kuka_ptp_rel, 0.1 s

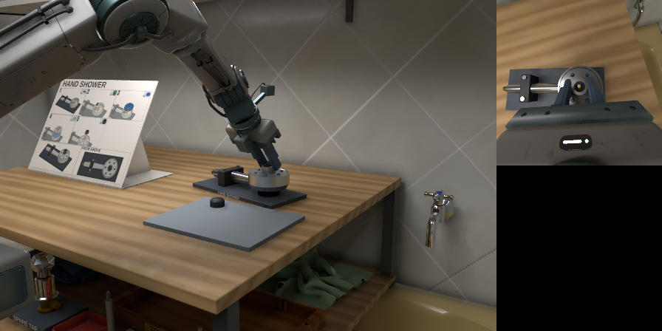R joints 58 57 59 91 100 -33 44, 714 -231 87, 58 -10 -81, -19 -98 -2, 31. Torso joints 502. Base. Camera -238 -764 329, 83 51 -22, 52 -85 -2

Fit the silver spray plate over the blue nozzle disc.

GRIP(18.9)
